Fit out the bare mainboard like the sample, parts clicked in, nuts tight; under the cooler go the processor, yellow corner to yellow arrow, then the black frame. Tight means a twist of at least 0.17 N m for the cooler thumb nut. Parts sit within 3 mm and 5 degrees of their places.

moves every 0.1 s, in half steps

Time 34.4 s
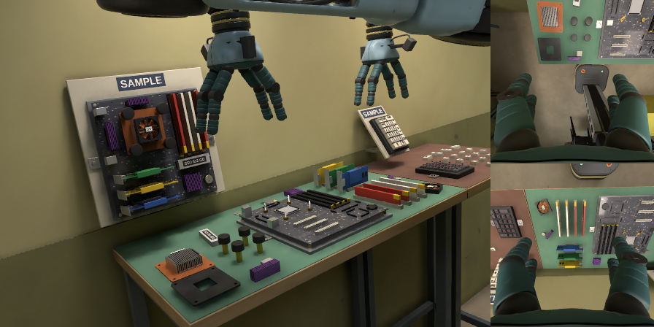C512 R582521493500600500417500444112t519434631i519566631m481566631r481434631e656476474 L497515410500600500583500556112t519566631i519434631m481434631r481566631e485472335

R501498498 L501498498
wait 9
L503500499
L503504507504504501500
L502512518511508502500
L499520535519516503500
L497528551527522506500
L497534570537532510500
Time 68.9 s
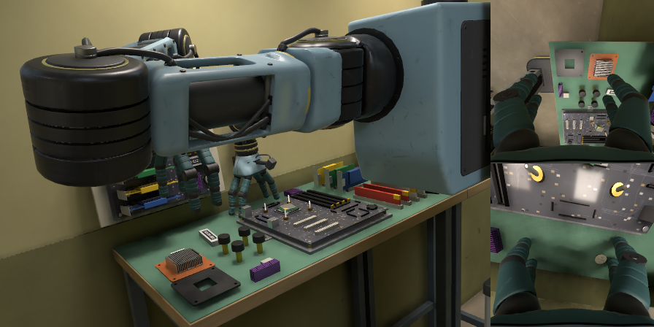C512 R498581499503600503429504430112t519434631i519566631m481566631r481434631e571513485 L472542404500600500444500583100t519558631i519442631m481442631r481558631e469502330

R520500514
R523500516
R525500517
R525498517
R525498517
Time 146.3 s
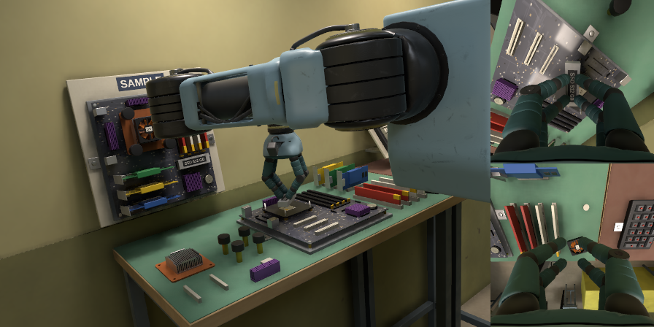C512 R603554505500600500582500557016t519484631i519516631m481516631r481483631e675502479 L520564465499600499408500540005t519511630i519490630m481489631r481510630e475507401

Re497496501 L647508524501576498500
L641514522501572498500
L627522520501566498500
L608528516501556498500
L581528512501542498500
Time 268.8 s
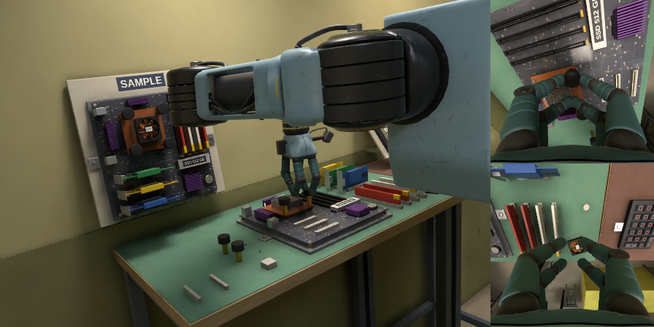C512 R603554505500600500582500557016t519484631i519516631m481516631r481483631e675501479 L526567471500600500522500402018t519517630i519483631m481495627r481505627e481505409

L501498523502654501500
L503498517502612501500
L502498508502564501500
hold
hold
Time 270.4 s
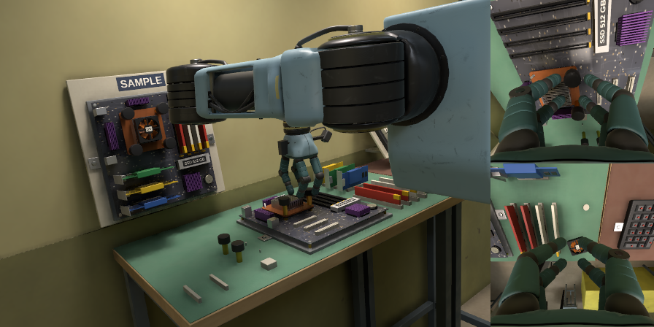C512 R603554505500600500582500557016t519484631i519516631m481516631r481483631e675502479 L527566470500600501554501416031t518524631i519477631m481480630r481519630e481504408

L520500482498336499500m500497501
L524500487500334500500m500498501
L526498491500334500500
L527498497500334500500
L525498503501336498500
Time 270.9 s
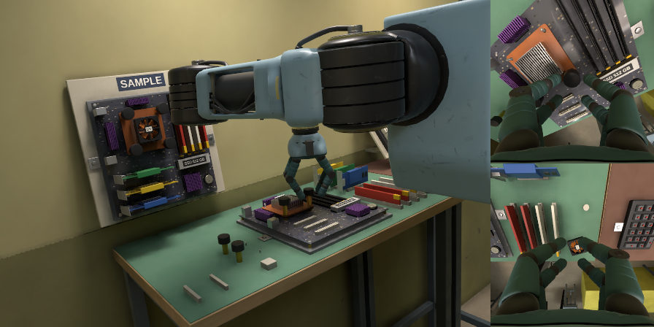C512 R603554505500600500582500557016t519484631i519516631m481516631r481483631e675502479 L531566468500600500599500512031t518523631i519477631m481477631r481522631e482504409

L522500510501334498500e516496519
L519500515501334498500
L515498517500334500500
L511498520500336500500
L505498521500336500500
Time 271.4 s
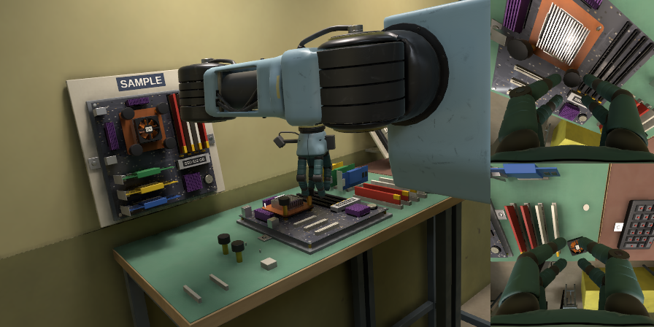C512 R603554505500600500582500557016t519484631i519516631m481516631r481483631e675502479 L535566471500600500532500595031t518523631i519477631m481477631r481522631e485504412

L499500523501336498500
L492500522501334498500
L488500521501334498500
L483498517500334500500
L479498512500336500500
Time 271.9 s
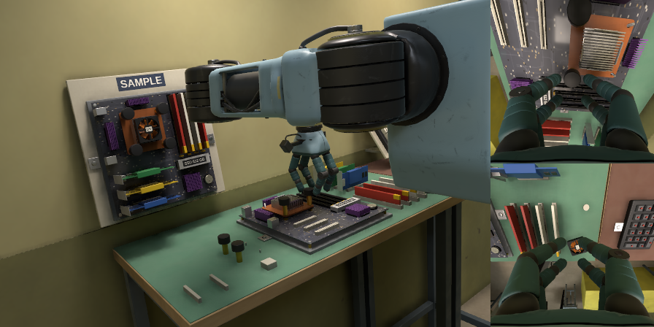C512 R603554505500600500582500557016t519484631i519516631m481516631r481483631e674502479 L534567475500600500428500570031t518523631i519477631m481477631r481522631e487504414

L475498507500336500500
L474498502501336498500
L473498496501336498500
L476498493501344498500
L481500492500384500500
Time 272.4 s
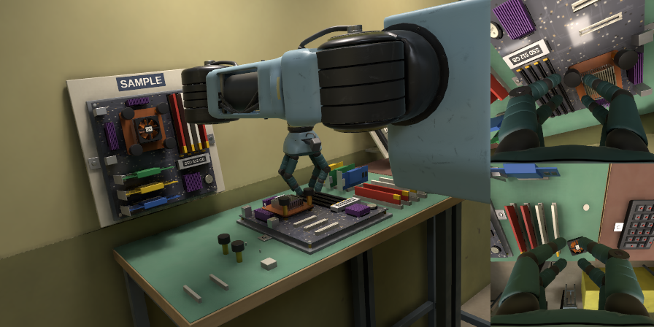C512 R603554505500600500582500557016t519484631i519516631m481516631r481483631e675502479 L529566476500600500406500467031t518523631i519477631m481477631r481522631e486505413

L490500493
L496500495500472500500
hold
L499498497
hold
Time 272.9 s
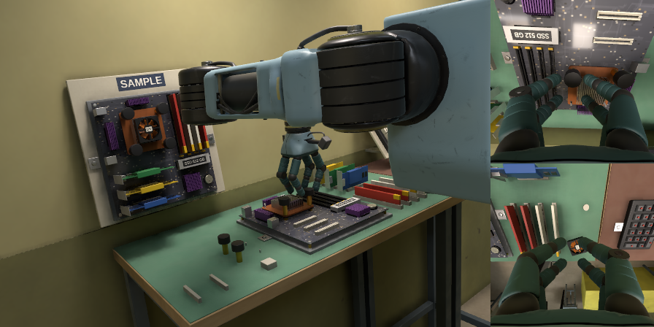C512 R603554505500600500582500557016t519484631i519516631m481516631r481483631e675502479 L528567476500600500419500441031t518523631i519477631m481477631r481522631e485505412

hold
L499498497500504500500t500496500i500505500m500505500r500496500
L499498497500506500500
Lt500496500i500505500m500505500
L501500498500510500500t500496500i500505500m500505500r500496500
L507500500500548500500t500501500i500501500r500496501
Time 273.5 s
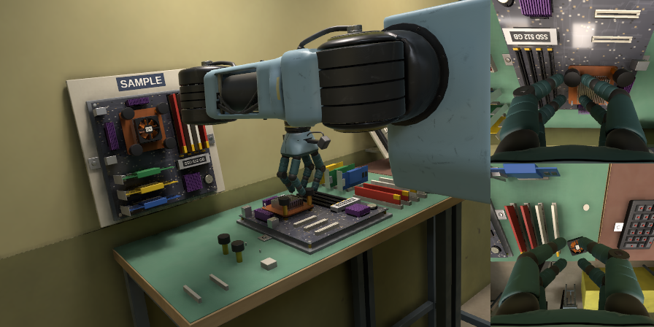C512 R603554505500600500582500557016t519484631i519516631m481516631r481483631e675502479 L528566476500600500417500444022t518519631i519481631m481483631r481518631e485505412

L515500503500594500500t500501500
L520500502500634500500t500492498i500512496m500510496r500491497
L524498500502654501500t500477490i500533483m500530483r500472484
L526498494502662501500t500467480i500546465m500542466r500459467
L525498488502664501500t500467480i500546464m500535471r500466471
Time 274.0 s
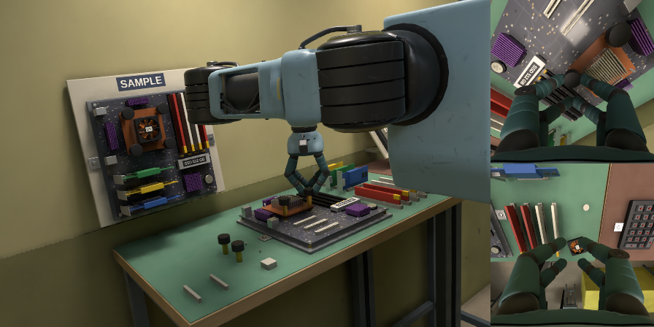C512 R603554505500600500582500557016t519484631i519516631m481516631r481483631e675502479 L532567476500600500405500531018t518517630i519483631m481496626r481506626e487505414

L523498484500664500500t500471483i500544468m500529476r500470477
L519498479500664500500t500472484i500543469m500528478r500471478
L514498476500664500500t500472485i500542471m500528479r500472479
L509498472502666501500
L503498471502666501500e487490491
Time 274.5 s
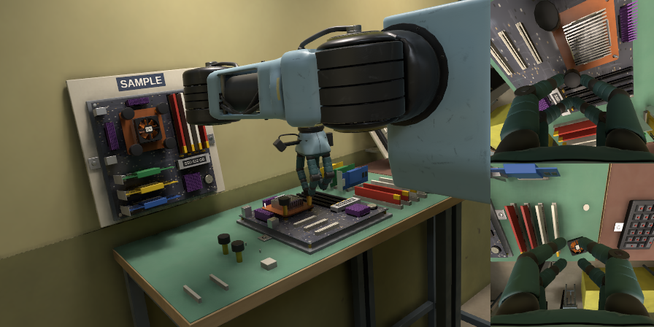C512 R603554505500600500582500557016t519484631i519516631m481516631r481483631e675502479 L535567473500600500487500599018t519517630i519483631m481496626r481506626e487505414

L498498472502666501500t500473485i500541471m500527479r500473480
L492498473502664501500i500541472m500527480
L485498475500664500500t500473486r500473481
L480498479500664500500
L478498482500666500500
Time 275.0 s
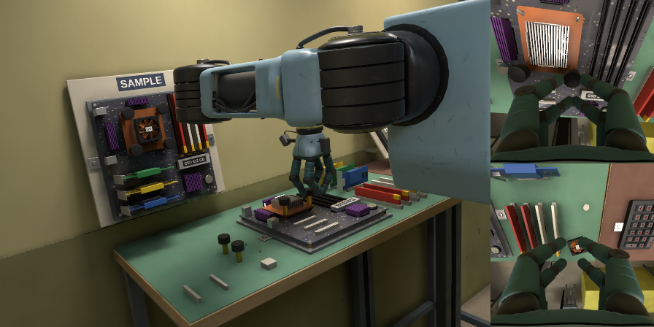C512 R603554505500600500582500557016t519484631i519516631m481516631r481483631e675502479 L533567468500600500584500555018t519517630i519483631m481496626r481506627e483504411

L476498489502666501500
L475498495502666501500
L476498500502666501500t500474486i500540473m500526481r500474481
L477498506502666501500
L478498511500666500500
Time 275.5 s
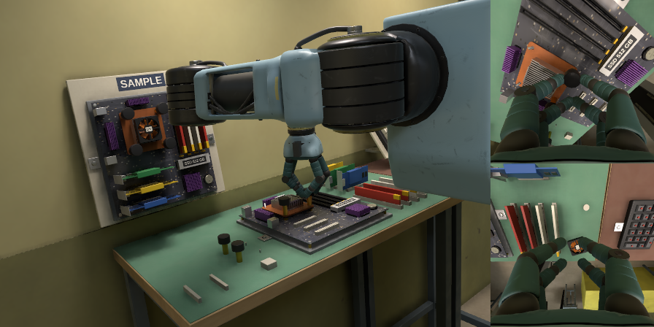C512 R603554505500600500582500557016t519484631i519516631m481516631r481483631e675502479 L528567468500600500585500448018t519517630i519483631m481496626r481506627e481504408

L481498516500664500500
L486498520500664500500
L492498522502664501500i500541472m500526480
L499498523502666501500
L501498523502658501500
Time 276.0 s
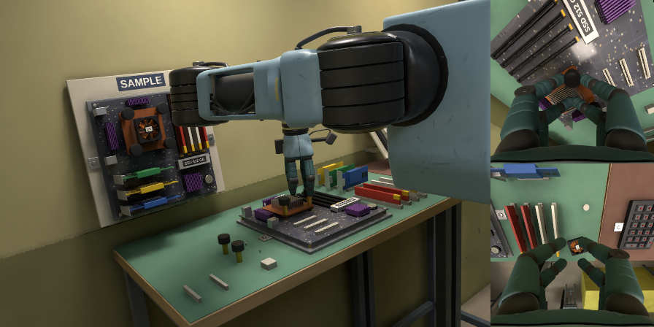C512 R603554505500600500582500557016t519484631i519516631m481516631r481483631e675502479 L526567473500600500490500400018t519517630i519483631m481496626r481506627e482505409

L503498517500616500500
L503498507500566500500
L502498501500528500500t500473486m500527480r500473480
hold
hold
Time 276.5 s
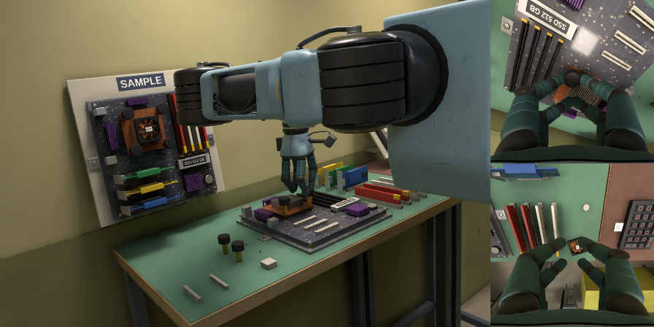C512 R603554505500600500582500557016t519484631i519516631m481516631r481483631e675502479 L526567474500600500452500412018t519517630i519483631m481496626r481506627e483505411

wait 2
L499498497500496500500t500486494i500524489m500515491r500485491
L498498496500486500500t500499500i500499500m500499500r500501500
L498498489500448500500t500502500i500498500m500498500r500502500
L495498482500404500500t500504500i500496500m500496500r500504500e490492490
L497500476500366500500i500496500m500497500r500503500
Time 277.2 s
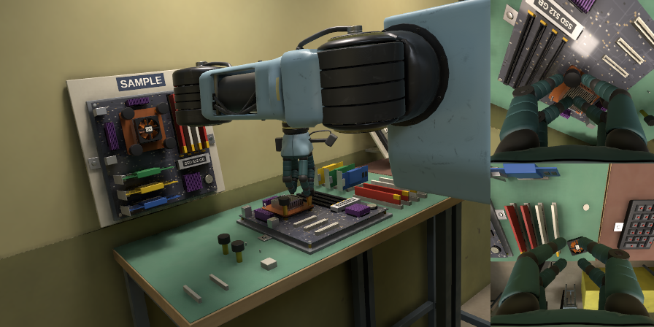C512 R603554505500600500582500557016t519484631i519516631m481516631r481483631e675502479 L526567473500600500472500404024t519520630i519480631m481493627r481509627e483505410

L501500474500346500500
L507500473499338497500m500491502r500507502
L511500474501336498500m500489503r500509503
L516500477501334498500t500501501m500488504r500510503
L521500480500334500500
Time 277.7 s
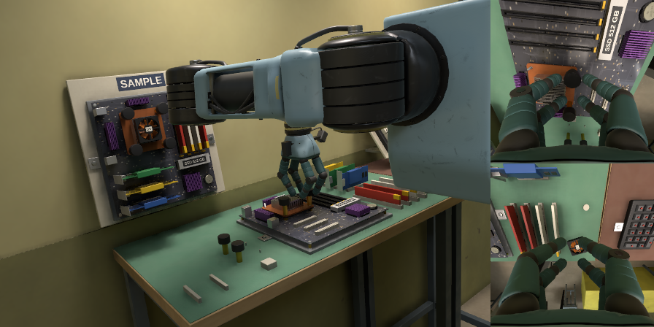C512 R603554505500600500582500557016t519484631i519516631m481516631r481483631e675502479 L527567469500600501571500429029t519522630i519477631m481483629r481518629e481504408

L525498485498334499500m500495502r500505502
L526498491498336499500m500497501r500503501
L526498498501336498500
L525500503501336498500e513496516
L520500509501334498500m500499500r500501500
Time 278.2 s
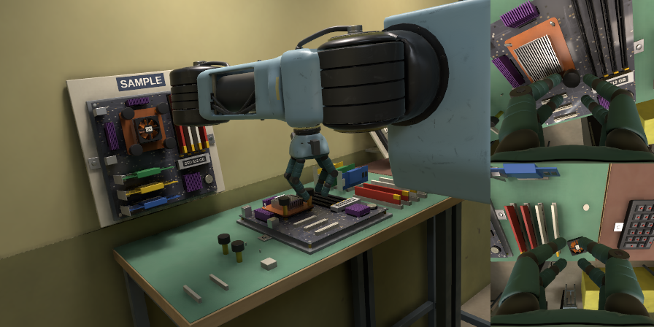C512 R603554505500600500582500557016t519484631i519516631m481516631r481483631e675502479 L532567468500600500594500533030t519523631i519477631m481478631r481522631e482505410

L520498514500334500500
L515498517500334500500
L511498520500334500500
L504500522501336498500
L499500523501336498500
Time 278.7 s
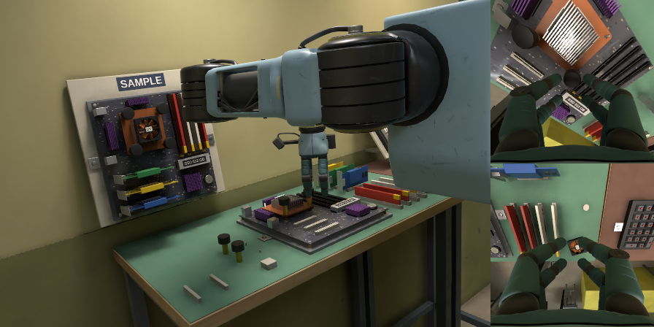C512 R603554505500600500582500557016t519484631i519516631m481516631r481483631e674502479 L535567472500600500510500599030t519523631i519477631m481477631r481523631e486504413

L494498523501336498500
L488498521500334500500
L483498517500334500500
L479498512500334500500
L475498507501336498500
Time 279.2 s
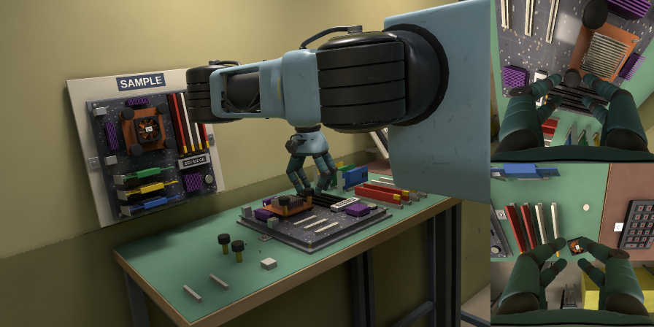C512 R603554505500600500582500557016t519484631i519516631m481516631r481483631e674502479 L533567476500600500415500552030t519523631i519477631m481477631r481523631e488505414

L474498502501336498500
L473500496501336498500
L474500492500344500500
L481500492500384500500
L490498493
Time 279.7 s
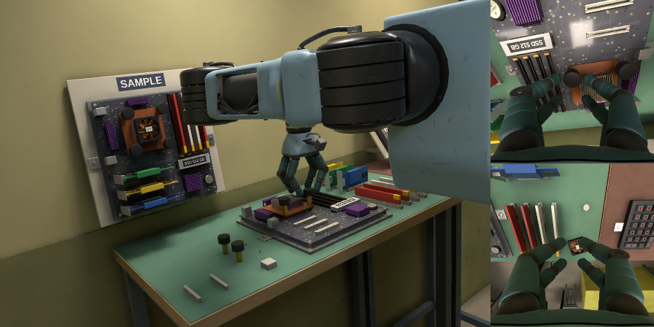C512 R603554505500600500582500557016t519484631i519516631m481516631r481483631e675502479 L528567476500600500413500451030t519523631i519477631m481477631r481523631e485505412

hold
L499498497500492500500
hold
hold
hold
L499500497500502500500t500495500i500505500m500505500r500495500
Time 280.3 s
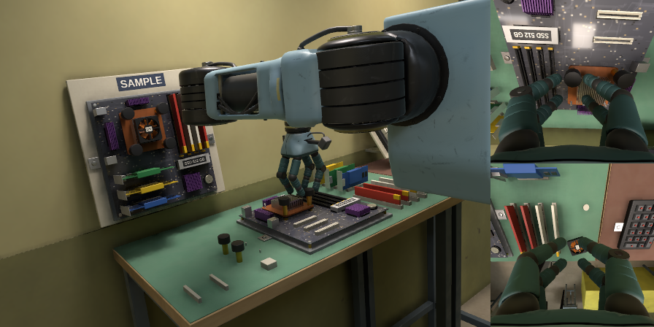C512 R603554505500600500582500557016t519484631i519516631m481516631r481483631e675502479 L528567476500600500419500441030t519523631i519477631m481477631r481523631e485505412

L499500497500504500500
Lt500495500i500505500m500505500r500495500
L501498498501512498500t499500500i500505500m500505500r500495500
L507498500501550498500t500493498i500511497m500510497r500491497
L515498503500594500500t500478490i500531484m500530484r500471485
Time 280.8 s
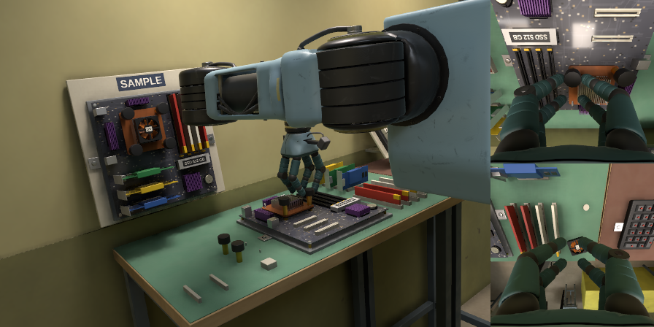C512 R603554505500600500582500557016t519484631i519516631m481516631r481483631e675502479 L528567476500600500415500447021t518519631i519482632m481485631r481516631e485505412

L520498502502634501500t500467480i500545466m500542468r500458468e512492511
L526498498502654501500t500468480i500545465m500534472r500465472
L526498494502662501500t500470483i500543469m500529478r500471478
L525498488500664500500t500471485i500542471m500527480r500472480
L523498482499664502500
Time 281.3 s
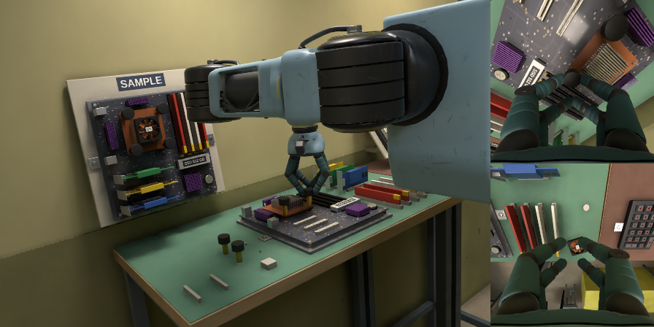C512 R603554505500600500582500557016t519484631i519516631m481516631r481483631e675502479 L532567476500600501409500542018t519517630i519483631m481496626r481505626e487504414

L518498478499664502500t500472485i500541472m500526481r500473481
L513498475502664501500t500472486i500540473m500526482r500474482
L508498471502666501500t500473486i500540474m500525482
L503498471502666501500t500474487i500539475m500524483r500475483
L496498471502666501500
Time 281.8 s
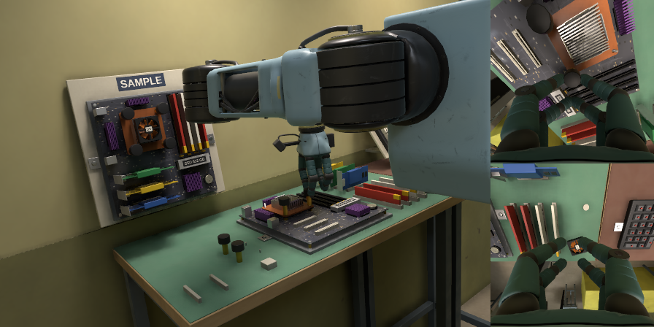C512 R603554505500600500582500557016t519484631i519516631m481516631r481483631e675502479 L535567472500600501499499600018t519517630i519483631m481495626r481505626e486504413

L489498473500664500500i500538476m500524484r500476484
L485498475500664500500m500523484
L480498479500664500500
L477498484502666501500t500475488r500477485
L475498490502666501500
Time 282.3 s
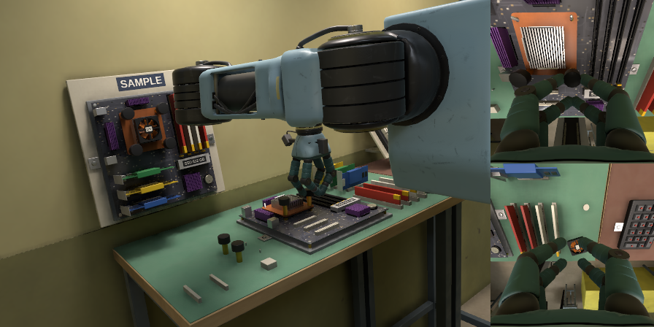C512 R603554505500600500582500557016t519484631i519516631m481516631r481483631e674502479 L533567468501600500589500545018t519517630i519483631m481495626r481505626e483505410

L475498495502666501500
L474496502502664501500
L475496507500664500500
L479496512500664500500
L481498516500666500500i500537477m500522485
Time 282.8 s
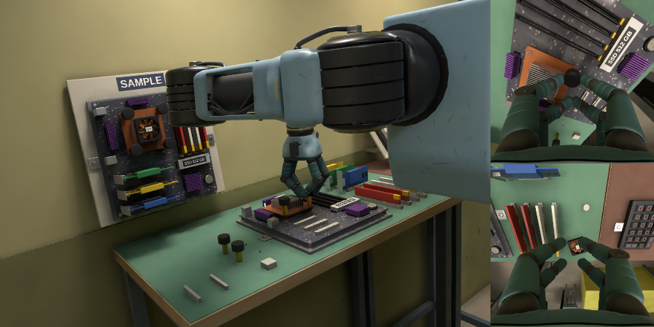C512 R603554505500600500582500557016t519484631i519516631m481516631r481483631e675502479 L527567468500600500579500439018t519517630i519483631m481495626r481505626e481505408

L486496520502666501500
L491496523503666499500
L498496523500666500500
L503496524500658500500
L506496516500616500500
